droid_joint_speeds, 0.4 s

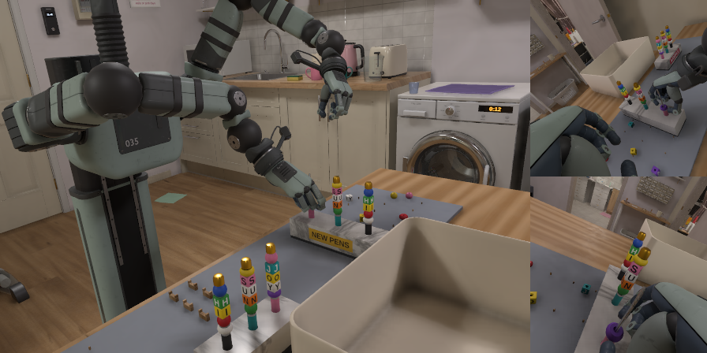R joints 106 -2 74 89 63 28 23, 542 109 75, 14 41 -90, 96 -27 2, 18, tips 14 18 91, 14 61 91, 6 37 62, -8 34 55. L joints 163 20 -24 106 -38 -35 -22, 471 272 218, -15 -31 -94, -91 42 1, 12, tips 14 -22 91, 14 -57 91, 5 -37 62, -9 -34 56. Torso joints 643. Base. Camera 1003 -509 410, -65 69 -32, 74 67 -8

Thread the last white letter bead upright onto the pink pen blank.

[0.00, 0.01, 0.00, 0.02, 0.00, 0.00, 0.00, 0.78, 0.000, 0.000, 0.000, 0.000, 0.000, 0.000, 0.000, 0.000, 0.000, 0.000, 0.000, 0.000, 0.00, 0.00, 0.00, 0.00, 0.00, 0.00, 0.00, 0.85, 0.000, 0.000, 0.000, 0.000, 0.000, 0.000, 0.000, 0.000, 0.000, 0.000, 0.000, 0.000, 0.000, 0.000, 0.000, 0.000]
